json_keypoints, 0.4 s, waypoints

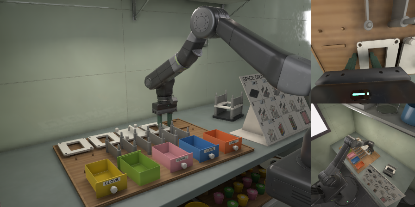R 738 10 23, 0 0 -100, 8 100 0, 40. Base. Camera -141 702 410, 79 -57 -24, -59 -80 -3
{"arm": {"points": [738.4, 9.7, 142.7, 735.9, -20.1, 22.7, 741.0, 39.9, 22.8]}, "base": [0.0, 0.0, 0.000]}

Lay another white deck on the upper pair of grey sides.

{"arm": {"points": [738.3, 9.7, 149.6, 737.6, -0.2, 29.6, 739.3, 20.0, 29.7]}}
